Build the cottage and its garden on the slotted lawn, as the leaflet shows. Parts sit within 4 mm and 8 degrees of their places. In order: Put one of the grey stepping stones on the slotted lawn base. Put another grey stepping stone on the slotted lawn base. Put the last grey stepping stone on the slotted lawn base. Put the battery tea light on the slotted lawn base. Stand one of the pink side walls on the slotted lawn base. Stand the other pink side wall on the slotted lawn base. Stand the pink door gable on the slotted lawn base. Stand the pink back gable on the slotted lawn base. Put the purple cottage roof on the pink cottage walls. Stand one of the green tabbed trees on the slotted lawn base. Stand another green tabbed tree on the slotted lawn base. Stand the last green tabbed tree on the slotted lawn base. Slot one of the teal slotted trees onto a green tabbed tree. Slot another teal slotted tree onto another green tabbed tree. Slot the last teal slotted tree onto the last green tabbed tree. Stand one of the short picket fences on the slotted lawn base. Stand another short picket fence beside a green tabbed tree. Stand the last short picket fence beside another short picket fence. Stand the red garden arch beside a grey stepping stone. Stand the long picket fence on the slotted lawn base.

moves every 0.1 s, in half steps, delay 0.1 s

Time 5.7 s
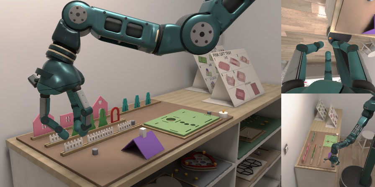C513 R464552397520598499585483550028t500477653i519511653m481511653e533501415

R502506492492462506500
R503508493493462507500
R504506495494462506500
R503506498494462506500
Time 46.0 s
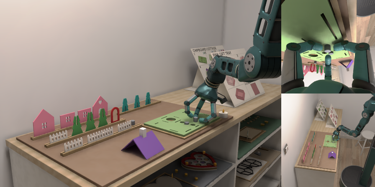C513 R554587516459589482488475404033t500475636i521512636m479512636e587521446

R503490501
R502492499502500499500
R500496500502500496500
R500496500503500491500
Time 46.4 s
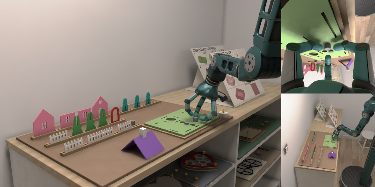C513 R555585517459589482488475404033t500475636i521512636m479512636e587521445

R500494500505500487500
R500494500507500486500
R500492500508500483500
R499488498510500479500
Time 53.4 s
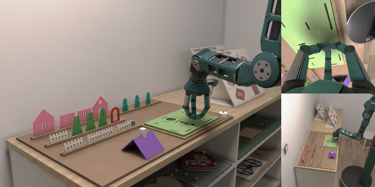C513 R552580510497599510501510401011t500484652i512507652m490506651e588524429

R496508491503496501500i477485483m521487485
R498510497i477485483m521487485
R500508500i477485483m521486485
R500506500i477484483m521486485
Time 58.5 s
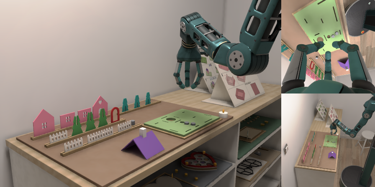C513 R547551519500600500492500400028t500478653i519511652m481511653e576519449

B500500501
B496500511
B490500528
B484499546
R500496493 B481499555
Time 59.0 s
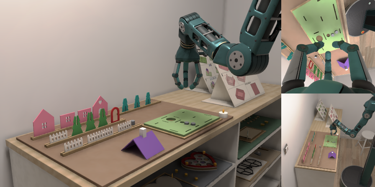C513 R544552516500600500495500400028t500478653i519511652m481511653e576519446

B481499553
B485499541
B492500523
B499500506
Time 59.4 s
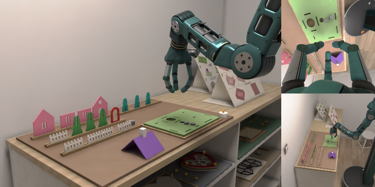C513 R533551498500600500510500401028t500478653i519511652m481511653e575519436

R498504508 B504500499
B504500498
B506500502
B515500511
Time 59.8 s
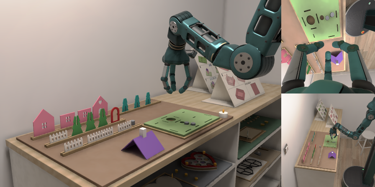C513 R532552499500600500511500401028t500478653i519511652m481511653e574519436

B530501524
B543501535
R488508508 B550502539
B550502539
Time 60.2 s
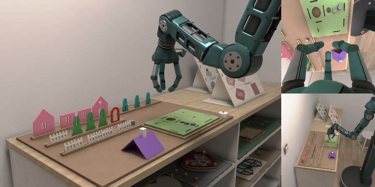C513 R522550500499600501516501401028t500478653i519511652m481511653e564519441

B542501533
B528501521
B511500509
hold
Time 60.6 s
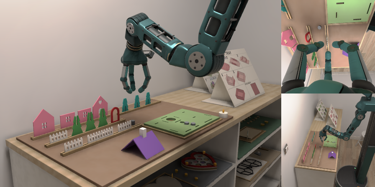C513 R493552505501600500527500404028t500478653i519511652m481511653e547519448

hold
hold
hold
hold
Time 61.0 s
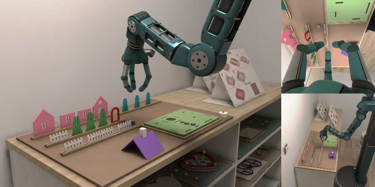C513 R495551504500600500527500404028t500478653i519511652m481511653e547519448

R498500501
hold
hold
hold
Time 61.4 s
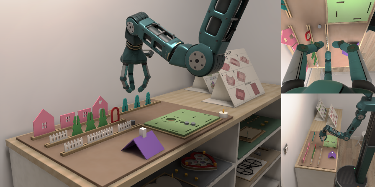C513 R494551504500600500527500404028t500478653i519511652m481511653e547519449

hold
R497498502
R499496506500498500500
R499502513500494500500
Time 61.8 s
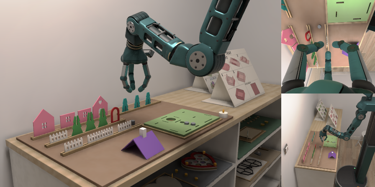C513 R494551504500600500527500404028t500478653i519511652m481511653e547519449

R500516522500490500500
R498536533500486500500
R495550539500482500500
R494566541500480500500
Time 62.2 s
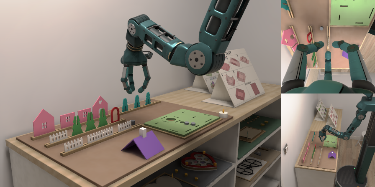C513 R494555509500600500533500406028t500478653i519511652m481511653e546519450

R495576539501482502500
R497576528501486502500
R500568517501492502500
R498552508503496501500
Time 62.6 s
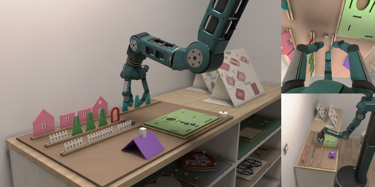C513 R493570517500600499545499411028t500478653i519511652m481511653e547518454

R501536504
R498522501
R500514500500500500500
hold
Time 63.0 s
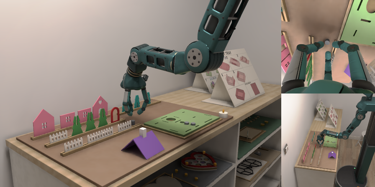C513 R493578518500600500547500412028t500478653i519511652m481511653e547518454

R500502500
hold
hold
hold
R498508501
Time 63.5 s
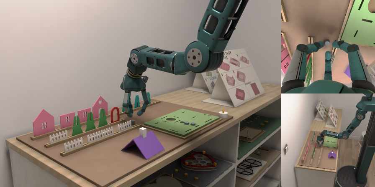C513 R493579518500600500547500412028t500478653i519511652m481511653e547518454

R497518502
R497528502
R497532502t500504500i498499500m503499500
R497528499t500506500i496498500m504497500
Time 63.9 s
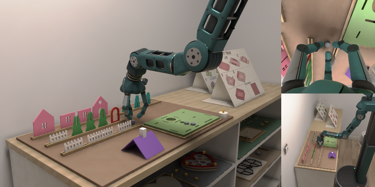C513 R493583518500600500547500412028t500478653i519511652m481511653e546517455

R499520498t500506500i496498500
R502510499t500506500i496497500m505497500
Rt500506500i496497500m505497500
Rt500506500i496497500m505497500
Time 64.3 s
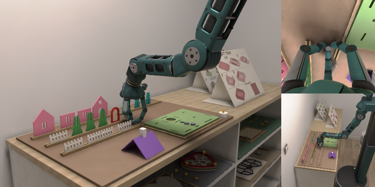C513 R492587518500600500547500412017t500485653i515509653m485509653e545517455

Rt500505497i494497497m506496496
Rt500513492i484491490m516491489
Rt500520487i476486482m525486481
R500498500t500521487i474485481m526485481
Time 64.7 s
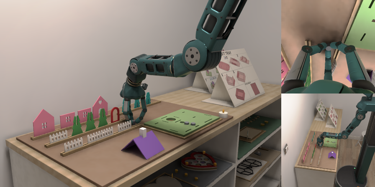C513 R493587518500600500547500412013t500487653i514508652m487508652e545517455

R500490500t500520488i475486482
R503480501500504500500
R512478499500514500500
R521482498502522499500
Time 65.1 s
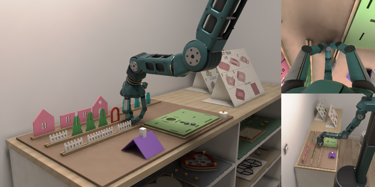C513 R493585518500600500546500411011t500488652i513508652m487507652e546517455

R526484499502530499500
R531486499504534499500
R532490498503536498500
R532490498503538498500
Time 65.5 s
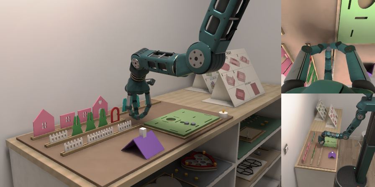C513 R498582518500600502527502404011t500488652i513508652m487507652e548519452

R533492499503538498500
R532494498502538499500
R532494498502538499500
R533494499503538498500
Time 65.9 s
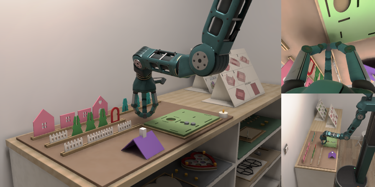C513 R504580518502600504503504400011t500488652i513508652m487507652e550519450

R533496499503536498500
R532496498503536498500
R532496498503538498500
R533496499503538498500
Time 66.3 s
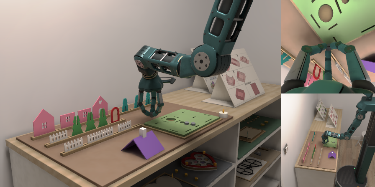C513 R512579517504600505472506404011t500488652i513508652m487507652e551520449

R533496499502536499500
R533498499502536499500
R532498498503538498500
R532498498503538498500
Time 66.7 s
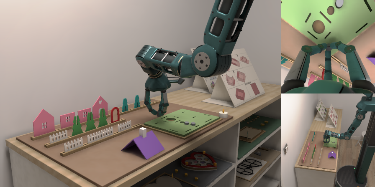C513 R519578517506600506447508416011t500488652i513508652m487507652e551520450

R533498499503538498500
R533500499502538499500
R532500498502538499500
R532500498503536498500
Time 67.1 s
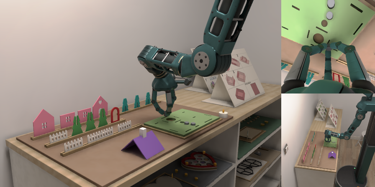C513 R527578516508599506425510435011t500488652i513508652m487507652e551520451

R533500499503536498500i474487482m526486482
R533500499502536499500i474487482m526486482
R533502499502538499500t500519489i474487482m526486482
R532504498503538498500i474487482m526486482
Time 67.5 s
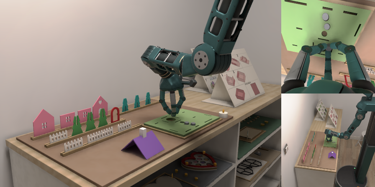C513 R533578516511599506412512454011t500488652i513508652m487507652e552519453

R528506498503534498500i474487482m526486482
R523508499502528499500i474487482m526486482
R517510500500518500500i474487482m526486482
R512514499500510500500i474487482m526486482
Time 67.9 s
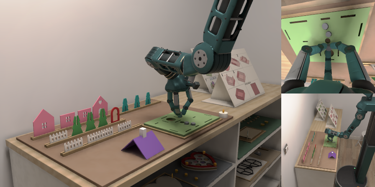C513 R540579515513599505403514481011t500488652i513508652m487507652e552519455

R504512499502506499500i474487482m526486482
R502510499i474487482m526486482
R498506501500500500500i474487482m526486482
Ri474487482m526486482
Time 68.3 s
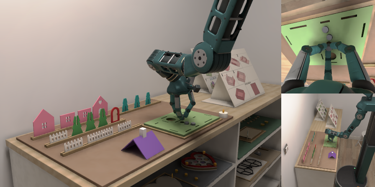C513 R542582515514599504402514487011t500488652i513508652m487507652e552518456

Ri474487482m526486482
Ri474487482m526486482
Ri474487482m526486482
Ri474487482m526486482
R502502499i474487482m526486482
Ri474487482m526486482
R502504499i474487482m526486482
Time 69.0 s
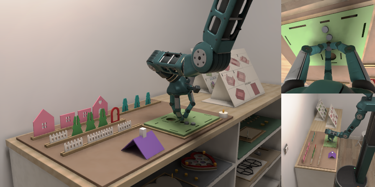C513 R541582515514599504402514487011t500488652i513508652m487507652e552518456

R502504499i474487482m526486482
R502504499i474487482m526486482
R500506500i474487482m526486482
R500508500i474487482m526486482
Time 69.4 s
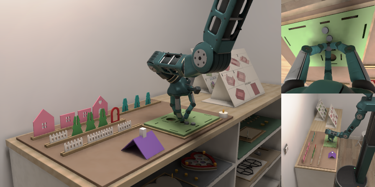C513 R542583515514599504402514487011t500488652i513508652m487507652e552519456

R498508501i474487482m526486482
R500508500i474488482m526487482
R500506500i474488482m526487482
R500506500i474488482m526487482
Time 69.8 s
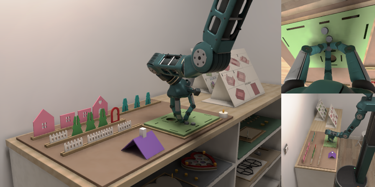C513 R542585515514599504402514487011t500488652i513508652m487507652e552518456

R500504500i473488482m526487482
Ri474488482m526487482
Ri474488482m526487482
R500502500i474488482m526487482
Rt500515492i479491487m521490487
R500500500t500505498i493497497m507496497
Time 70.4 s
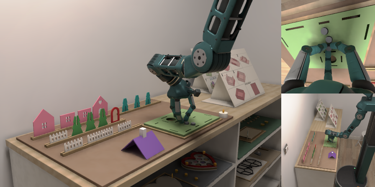C513 R542585515513599504402514487011t500488652i513507652m487507652e552518456

R500498500t500499500i501500500m499500500
Rt500499500
Rt500499500i501501500m499501500
Rt500498499i501501499m499501499
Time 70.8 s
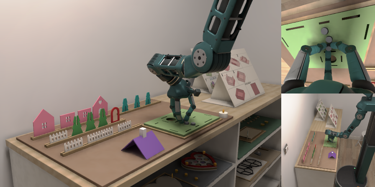C513 R542585515513599504402514487015t500486653i514508652m485508653e552518456

Rt500497499i503502499m497502499
hold
Rt500497500i502501500m499501500
Rt500497501i500500501m500500501
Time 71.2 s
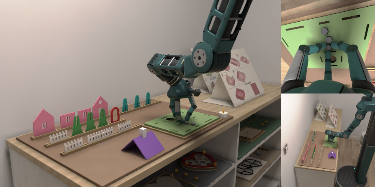C513 R542585515514599504402514487021t500483652i517510651m483510652e552518456

hold
Ri500500501
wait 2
R500488500
R503472501500498500500
R512452507498496501500
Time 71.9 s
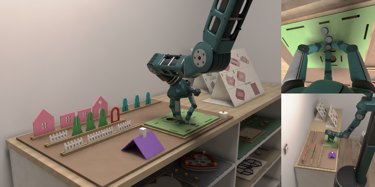C513 R542584515514599504402514487023t500480653i518510652m483510652e552518456

R526438514498492501500
R546430525499486503500
R560430532498482504500t500497500i502501500m498501500
R572434538496478505500t500492500i507504500m493504500
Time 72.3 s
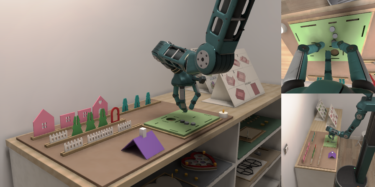C513 R545574517512599504402513482023t500480653i518510652m483510652e555519455

R578442544496476505500t500488500i510506500m490506500
R583450545496474505500t500491500
R586456548496474505500
R588462549496474505500
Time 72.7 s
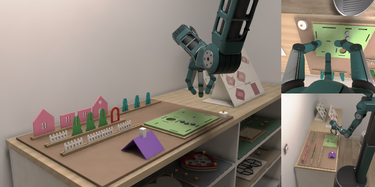C513 R563559527507600503407507464044t500469653i526515652m474515653e561519457

R587466547498472504500
R581476545498474504500
R569484538498478504500
R553494529498484504500
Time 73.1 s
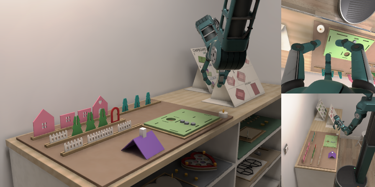C513 R582552537502600501416502446047t500468653i528516652m473516653e568517464

R538504520499488503500
R519514511
R505518504
R499512498
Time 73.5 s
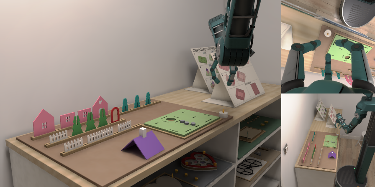C513 R590553541500600500421500439047t500468653i528516652m472516653e572515468

R499504498
hold
hold
R500504500
R500516500e500514500
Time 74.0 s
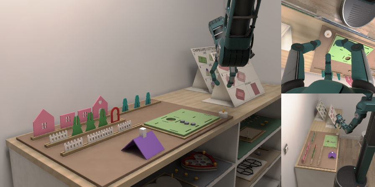C513 R590554541500600500421500439047t500468653i528516652m472516653e572516467

R499532498e500532500
R499544498e500544500
R498552501e499546498
R500552500e500544500
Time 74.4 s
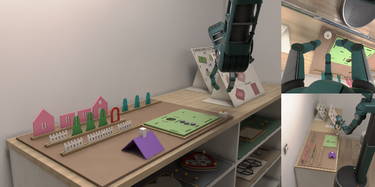C513 R590561541500600500421500439047t500468653i528516652m472516653e572521467

R500544500e500542500
R500540500e500540500
R500540500e500540500
R500540500e500540500
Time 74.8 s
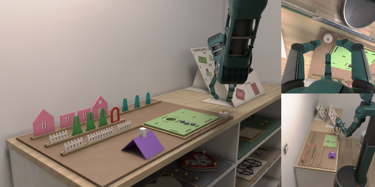C513 R590571541500600500421500439047t500468653i528516652m472516653e572530467

R500538500e500540500
R500530500e499540503
R500516500e501530504
hold
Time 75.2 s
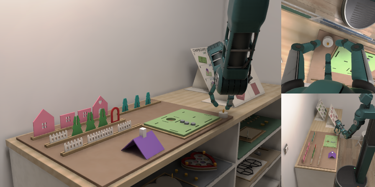C513 R590579541500600500421500439047t500468653i528516652m472516653e572539467

hold
hold
hold
R498510501
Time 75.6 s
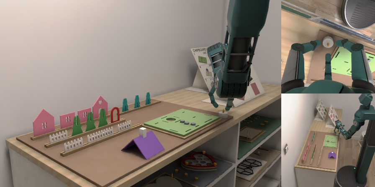C513 R590579541500600500421500439047t500468653i528516652m472516653e572541467

R498520501
R498528501
R498532501t500503500i498499500m503498500
R499528498t500506500i496497500m505497500
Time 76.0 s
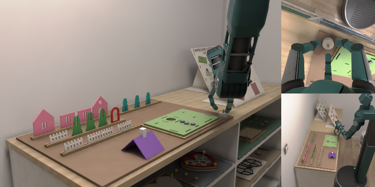C513 R590582542500600500421500439047t500468653i528516652m472516653e572541467

R499520498
R500510500t500506500i496497500m505497500
Rt500506500i496497500m505497500
Rt500503500i496497500m505497500
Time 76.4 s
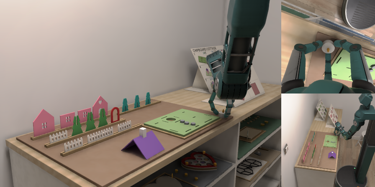C513 R590587542500600500421500439036t500474653i524514653m477513653e572541466

Rt500503499i497498499m503498499
Rt500507497i492496497m509495496
Rt500511495i487493494m514492493
R500500500t500512495i486492493m515491492
R497490499t500510496i488493495m512493494
R492478498500498500500t500508497i491495496m510494496
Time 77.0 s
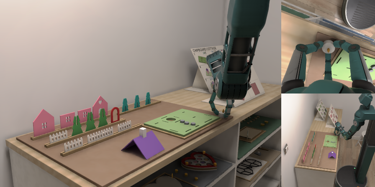C513 R590587541500600500421500439032t500476653i522513652m479512652e572541466

R474472493
R452472486497496499500
R428474479496494498500m510494495
R411478475494492499500
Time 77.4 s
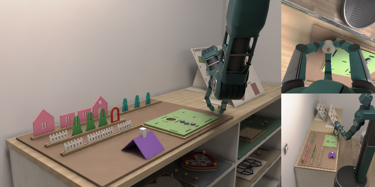C513 R583581540500600499422500437032t500476653i522513652m479512653e570542465

R401484471496492501500
R401486471496492501500
R401490471494490499500i490494496
R399492472494490499500t500509496i488493495m512493495
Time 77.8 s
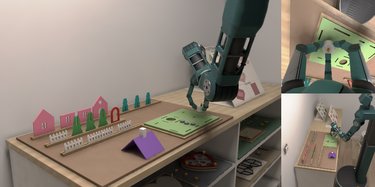C513 R562578534501600496426498433032t500476653i522513652m479512652e563542463

R399498472496492501500t500508497i491495496m510494496
R401500471496492501500
R413504474496492501500
R428510479496494501500
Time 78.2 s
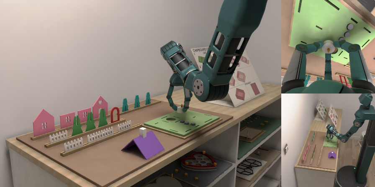C513 R540577528502600494431497428032t500476652i522513652m479512652e555542462

R454516485
R476518492498498501500
R491516497
R497512499
